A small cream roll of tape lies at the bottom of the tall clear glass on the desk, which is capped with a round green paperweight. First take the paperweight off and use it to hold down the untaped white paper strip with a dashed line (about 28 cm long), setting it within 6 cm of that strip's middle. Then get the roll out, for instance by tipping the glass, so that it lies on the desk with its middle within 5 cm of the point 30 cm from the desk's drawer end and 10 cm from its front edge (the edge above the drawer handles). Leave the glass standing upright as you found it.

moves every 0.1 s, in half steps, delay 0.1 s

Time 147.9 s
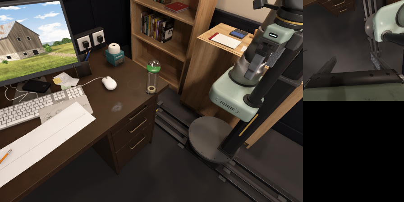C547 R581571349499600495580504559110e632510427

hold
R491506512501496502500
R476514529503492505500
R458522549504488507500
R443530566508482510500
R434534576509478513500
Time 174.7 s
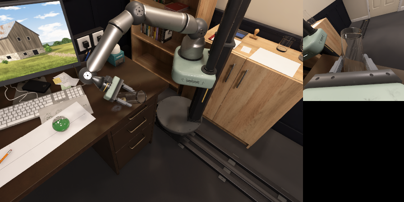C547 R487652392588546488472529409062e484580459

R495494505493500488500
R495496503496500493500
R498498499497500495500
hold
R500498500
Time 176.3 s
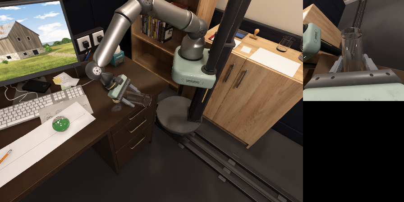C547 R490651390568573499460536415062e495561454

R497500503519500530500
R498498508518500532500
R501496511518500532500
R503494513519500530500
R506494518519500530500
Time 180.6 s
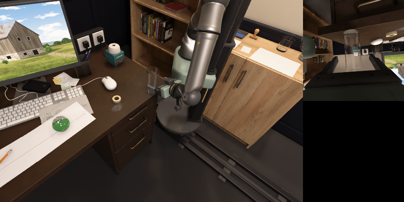C547 R514642410444538574420500439099e558546416

R451514429499492498500
R429524440499490498481
R415530455498488499500
R409534469498488499500
R404534489498490499500
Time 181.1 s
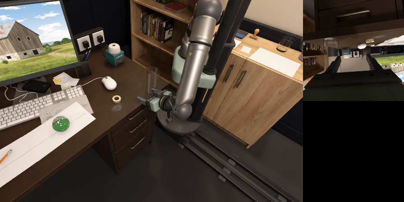C547 R495649394438539568426500433080e550557410

R404534503498490499500
R406534512498492499500
R413530516498492499500
R432524513498494499500
R456516509498496499500
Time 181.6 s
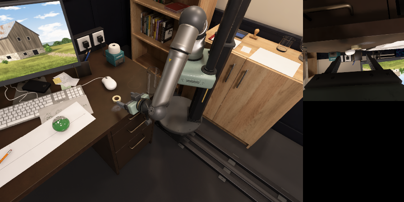C547 R471658397434541563431500428080e539564410

R478508505
R494502500500498500500
hold
R502500501
R499500502500500500486
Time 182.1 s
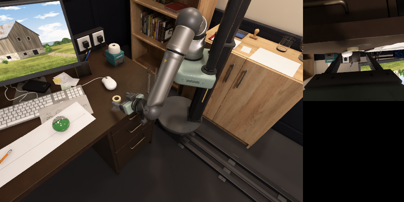C547 R469658397433541562432500427080e538565410

R491506510
R481514518
R472520526
R471524530
R474522526
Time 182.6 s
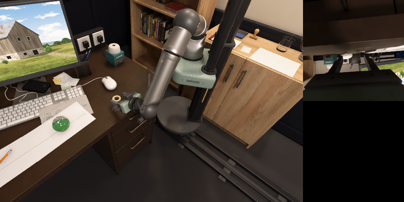C547 R464662403433541563432500427066e535566411

R481516518
R492506508
hold
R500500500
R500500500500500500460
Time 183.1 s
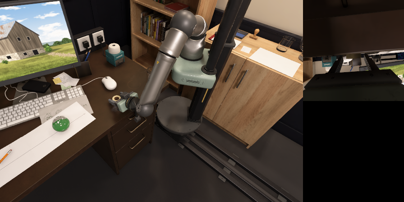C547 R461664405433541562432500427065e533567411

R500500500500500500460
R500500500500500500460
R500500500500500500490
R500496500500500500490
R500480500500500500490
R500464500
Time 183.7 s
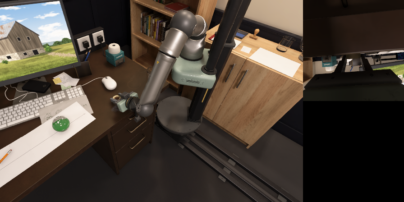C547 R461662405433541562432500427043e534566412

R500460500
R500466500
R500480500
hold
hold
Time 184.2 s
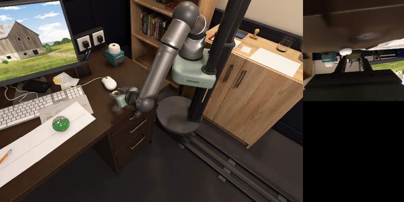C547 R461655405433541562432500427043e535561414

R500500500
R500500500497502503500
R500500500481510516500
R500500500464522534500
R500500500447532550500
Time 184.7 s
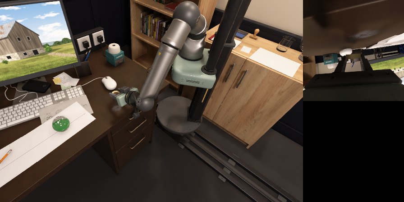C547 R461655405433541562426473438043e536561413

R500500500436538560500
R500500500429542564500e529506485
R501500498429544566500
R501500498429544566500
R500500500426544567500
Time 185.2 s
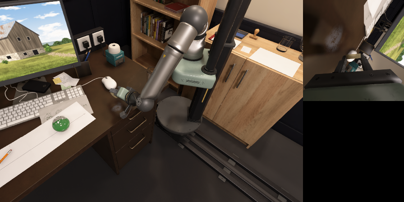C547 R461655405433541562447415499043e543563409

R500500500426544567500
R500500500426544567500
R500500500428546568500
R500500500428546568500
R500500500426544567500
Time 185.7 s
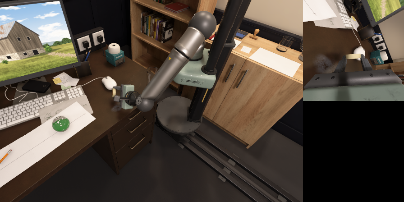C547 R461656405434541563527435571043e551567405

R502500501426544567500
R500500500429544566500
R501502498436540562500
R507512496461524537500
R514526493486506513500
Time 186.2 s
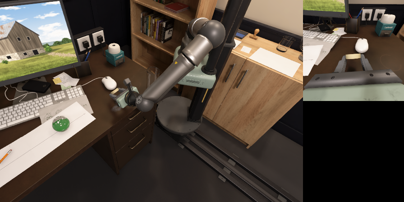C547 R462657405433541563568498573043e560572401

R516534494498500501500
R518538494
R512532495
R505524497
R500514500
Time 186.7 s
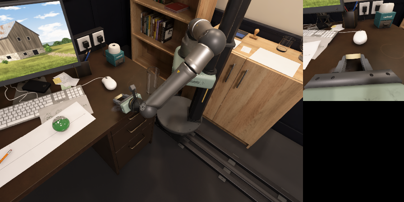C547 R465665403433540562568500573043e561578399

hold
hold
R500508500501500498527
hold
hold
hold
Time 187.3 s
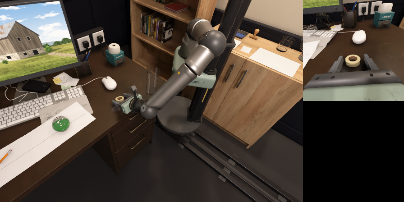C547 R466665404433540563569500573069e561579399

R498498491499498498540
R507482483499498498540
R520458478501500498511
R535436470
R539428463
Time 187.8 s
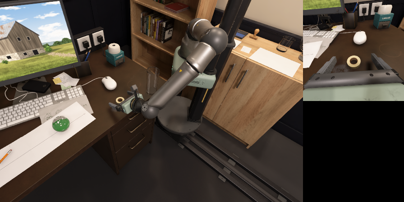C547 R469659400433541562568499573110e565572401

R539426463
R533436469
R525454478
R514474487
R505490495
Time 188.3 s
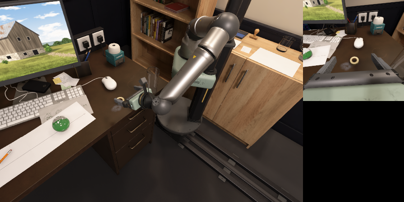C547 R478642391433541562568499573110e570564404

hold
hold
hold
hold
hold
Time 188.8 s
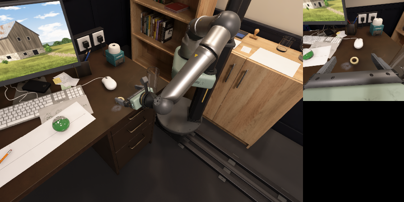C547 R478642391433541563568499573110e570563404

hold
hold
hold
hold
hold
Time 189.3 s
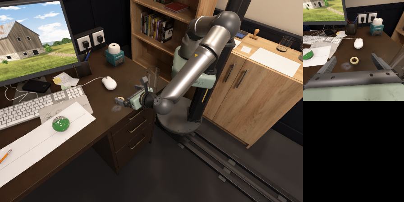C547 R478642391433541563568499573110e570563404

done
